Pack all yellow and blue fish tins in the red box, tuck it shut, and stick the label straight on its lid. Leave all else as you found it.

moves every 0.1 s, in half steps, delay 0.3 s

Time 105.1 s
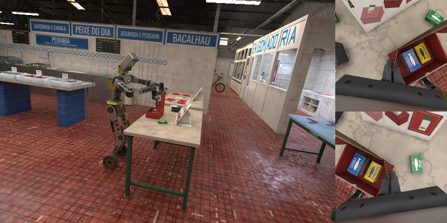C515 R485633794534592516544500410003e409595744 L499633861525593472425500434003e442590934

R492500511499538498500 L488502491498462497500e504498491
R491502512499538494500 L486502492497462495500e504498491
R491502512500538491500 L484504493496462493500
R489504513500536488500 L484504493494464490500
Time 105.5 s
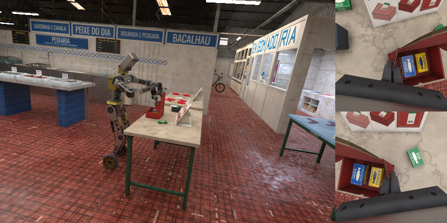C515 R484633797539592504513499401003e411597747 L497633859534592481450501413003e443590932

R488504511501536486500 L483506494495464487500
R486506512500534484500 L481508495494466485500
R483510511500530479500e498514505 L479510496492472482500
R475514509496518472500 L475516500492484473500
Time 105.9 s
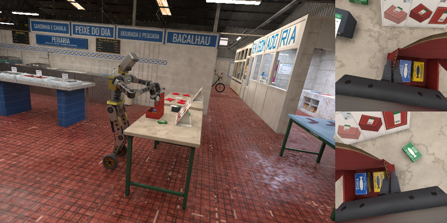C515 R483633799544589494489499401003e412599748 L494633858543589488472500404003e443591931

R472520507493506467500 L471520505491494468500
R469524506492500465500 L469524506492498465500
R471526505492500465500 L472528507492500465500
R472528504492500465500 L473530506494500464500e477534517
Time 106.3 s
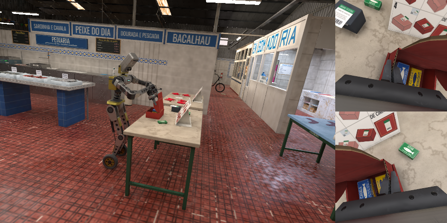C515 R478636802560578483469503405003e409604748 L489636857562578492492497400003e441597933

R474530503492500465500 L476532506494500464500e477534513
R476532502491498468500 L479532507497504465500e476534511
R479532500488494470500 L482532508500508468500e476532511
R483528498484490475500 L484530509505510472500e479524512
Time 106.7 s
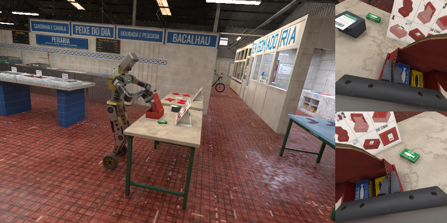C515 R473640803578560480471506405003e404610747 L484640858579560489491494401003e437603936

R486524496480488481500 L489526509509512475500e483516511
R491516496487490489500 L494518506507510484500
R495508498494496497500 L497510504504504495500
hold
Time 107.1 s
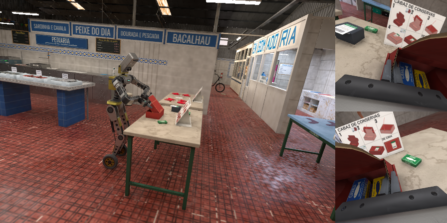C515 R468646803591537480477504403003e398615746 L480646859591537484484496401003e432610939

hold
hold
L498504501501500502515
hold
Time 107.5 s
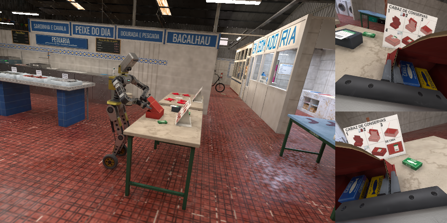C515 R467648803594530482482499402003e396616745 L479648860593530480479501402003e431611940

hold
hold
L480490504
L437478514
L428488531494502510500e476494539
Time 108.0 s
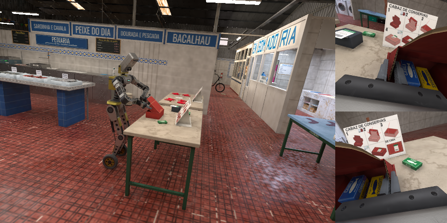C515 R467648803594530482482499402003e396616745 L478649860593530481479501402018e430611940

L458514548481506524500e467468569
L488534557470510537500
L499540556467512544500
L500528541466512546506
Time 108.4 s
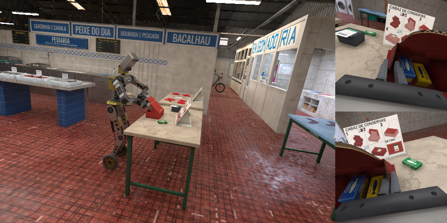C515 R467648803594531482482498402003e396616745 L467647865591535478478497403018e425609949

L499510523464512547500
L497494506464512547506
L494484494463512545500
L494480490467512544505
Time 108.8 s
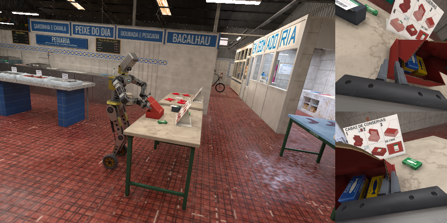C515 R467648803594531482482499402003e396616745 L467653875574554461476466409024e415596964

L494480490469512540500e506450506
L495480491471510534500
L498486497482506521500e504472503
Le495502503
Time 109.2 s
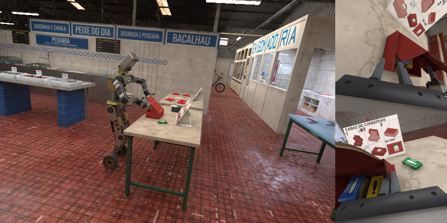C515 R467648803594531482482498402003e396616745 L466650874550562440485438423034e413586968

L497502499499500503500e490518503
Le487522505
Le488524502
Le486524503
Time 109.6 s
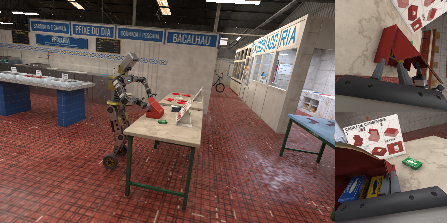C515 R467648803594531482482498402003e396616745 L465648873540561432491428431034e413584969

Le484524504
Le485526502
Le487524501
Le487524501
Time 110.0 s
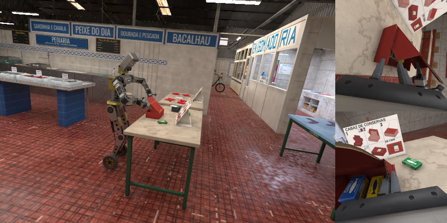C515 R467648803594530482482498402003e396616745 L465648873540561432491428431034e411588969

Le486526499
Le486528496
Le485528497
Le485528497
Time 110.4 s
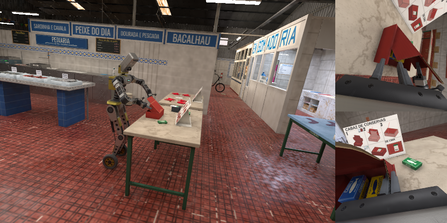C515 R467648803594530482482498402003e396616745 L465648873540561432491428431034e407594970

Le484530495
Le481534495
L498496497493502508506e488524495
L497488495483506523500
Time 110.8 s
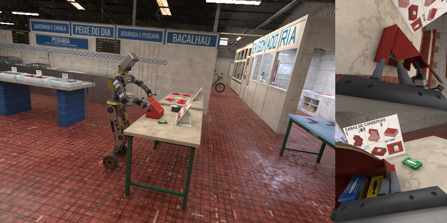C515 R467648803594531482482498402003e396616745 L465648873540561432491428431034e404599969

L497480495474510535505e507502496
L494476494468510541500e504514491
L492472490465512544505
L494468490463512545500
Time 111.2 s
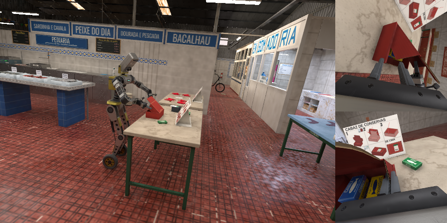C515 R467648803594530482482498402003e396616745 L465646873531559426498423437045e402603968

L495464491463512545503
L495462491463512545500
L497458490463512545500
L500454488463512545500
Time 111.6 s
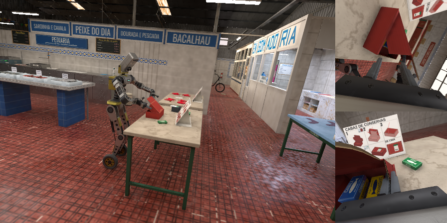C515 R467648803594531482482498402003e396616745 L464640871507545411521412458053e404609965

L502452487465512544500
L501454481469512540500
L498462471476510534500
L491478450486506519500
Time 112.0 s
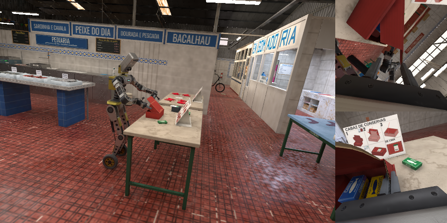C515 R467648803594531482482498402003e396616745 L463632870490522403544414476053e407614960

L488494438495502507496
L493498458
L497500486500498500496
hold
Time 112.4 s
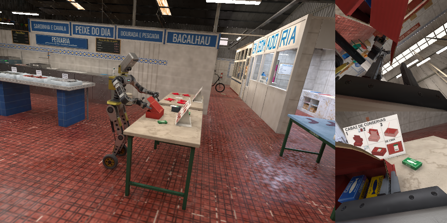C515 R467648803594531482482498402003e396616745 L462624861480500402563424487053e412620951

L501502502500500500496
hold
L500500500500500500496
hold
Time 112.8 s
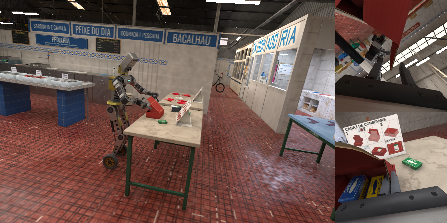C515 R467648803594531482482498402003e396616745 L461624858480500402563424488041e412621951

L500500500500500500496
hold
L500500500500500500496
hold
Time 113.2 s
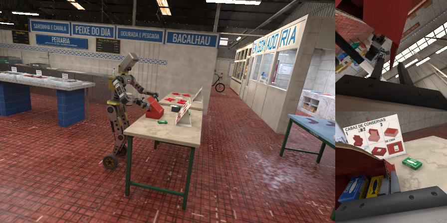C515 R467648803594531482482498402003e396616745 L462624858480500402563424487033e412621951

L500500500500500500496
hold
L500500500500500500496
hold
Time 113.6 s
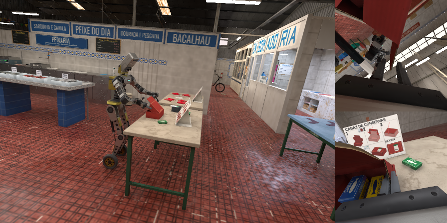C515 R467648803594531482482498402003e396616745 L462624858480500402563424487029e412621951

L500500500500500500496
hold
L500500500500500500496
hold
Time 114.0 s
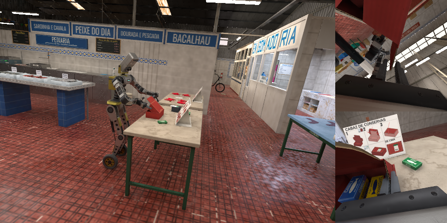C515 R467648803594531482482498402003e396616745 L462624858480500402563424487017e412621951

L500500500500500500497
hold
L500500500500500500497
hold
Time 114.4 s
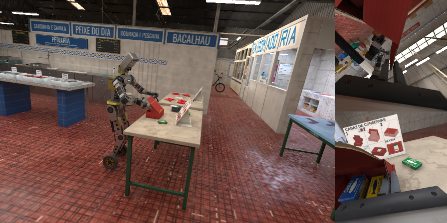C515 R467648803594531482482498402003e396616745 L462624858480500402563424487010e412621951

L500500500500500500497
hold
hold
L500502500500500500500
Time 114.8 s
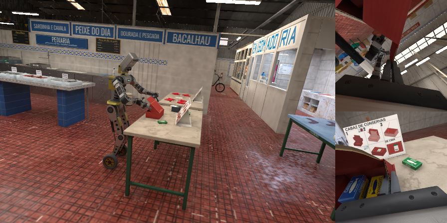C515 R467648803594531482482498402003e396616745 L462624858480500402563424488002e412621951

hold
L500502500500500500506
hold
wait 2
R500502500500500500515
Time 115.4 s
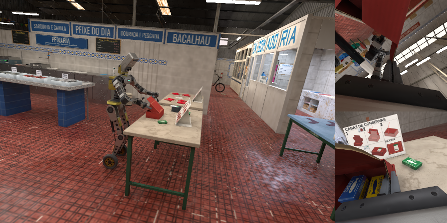C515 R467648803594531482482498402003e396616745 L462624858480500402563423487002e412621951

hold
R500500500
hold
R490496503
R453484510
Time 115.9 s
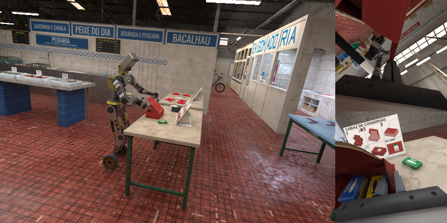C515 R467649803594530482482498402018e396616745 L462624858480500402563423487002e412621951

R422480507499498503500e478500485
R432502476496486514500
R460528444489474525504 L500502500501500497500
R483538427485466531500 L496508500497500483500
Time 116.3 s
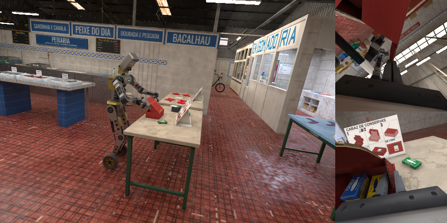C515 R460647804593531483482498402018e393616744 L462624858480500402563423487002e412621951

R495524434484462534518 L492512502494498469500e490506503
R512490459485462536500 L492514502492498465500
R526456485487462535520 L494514501492500465500
R533436502488464532500 L496514500494500464500
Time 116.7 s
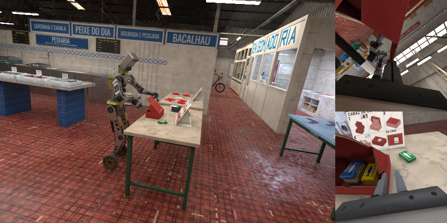C515 R452652792588547497503489401036e380600728 L461625858480500402556418488002e411621951

R531434506488466532500e523430496 L496514500493500467500
R531436506487468530519 L497514499494498469500
R532434508487466530500 L500514500494500469506
R531432506488466532520 L500514500493500467500
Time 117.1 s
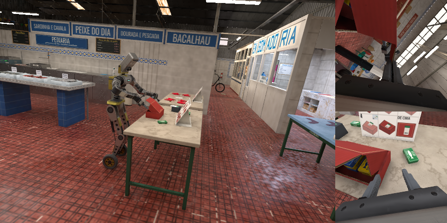C515 R458642789573567514533483407060e380584724 L459628858480500402534406493003e409624950

R535426506487464535500 L502516499494498464500
R536422507485460538511 L502518499492498461500
R533434523485456538500 L503518498492498461500
R528456542486456537500 L505518497492498461500
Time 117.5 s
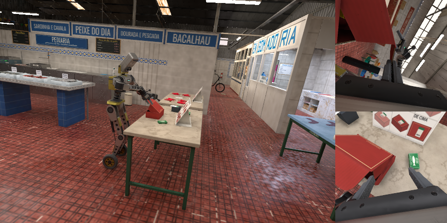C515 R464629790555581521555484418099e386575726 L459631858480500402515401497003e408626949

R521490566485460536500 L506516499492498461500e499508489
R516518587484462534500 L508516498493498458500
R513536598484462534500 L508516498493500458500
R514538600484462534500 L508516498492500461500
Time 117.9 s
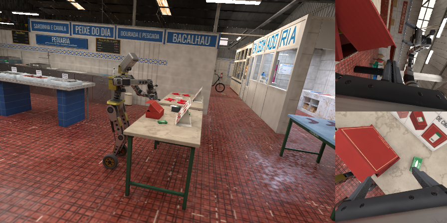C515 R472615797520595523582497443110e408564740 L459635858480500402485401503003e406629946

R515538597486464533500 L510514497492498461500
R513534593485464531500 L510514497492498461500
R509524566491474521500 L511514496492498461500
R503512530 L512512498492498461500
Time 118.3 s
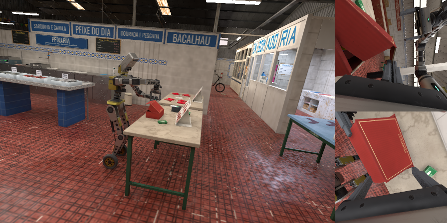C515 R475622817489599513594515468110e428567767 L460638858480500402457410509003e406631942

R497524502 L514512497492498461500
R488550500499502498500 L514510497492500461500
R484568504e499526489 L511508496494500473500
R483570503500500500496e501526493
